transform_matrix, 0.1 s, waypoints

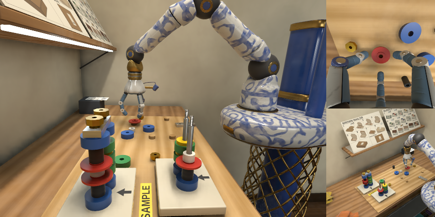R 533 -220 66, 0 -1 -100, 71 70 0, 64, tips 0 -40 147, 35 20 146, -35 20 146. Base. Camera 713 600 300, -35 -91 -25, -94 35 4
matrix: -0.702 0.712 0.000 0.533 0.712 0.702 -0.006 -0.220 -0.004 -0.005 -1.000 0.066; gripper: 0.064; thumb: 0.000 -0.040 0.147; index: 0.035 0.020 0.146; middle: -0.035 0.020 0.146
base: 0.000 0.000 0.000

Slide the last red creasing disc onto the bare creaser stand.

matrix: -0.713 0.701 0.001 0.533 0.701 0.713 -0.005 -0.220 -0.004 -0.003 -1.000 0.040; gripper: 0.059; thumb: 0.000 -0.037 0.147; index: 0.032 0.018 0.146; middle: -0.032 0.018 0.146
base: 0.000 -0.001 0.000
